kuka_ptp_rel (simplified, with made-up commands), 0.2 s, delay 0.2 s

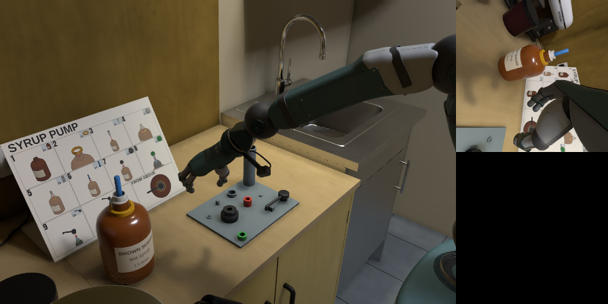R joints -23 15 106 15 -41, 601 223 964, 37 -27 -89, 57 82 -2, 54, tips 15 12 124, 23 81 126, 6 82 125. Torso joints 507. Camera -4 781 1500, 61 -64 -48, -72 -69 0

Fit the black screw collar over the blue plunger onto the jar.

PTP_REL {A1 2.70, A2 1.32, A3 3.78, A4 -5.16, A5 1.70}
GRIP(58.3)
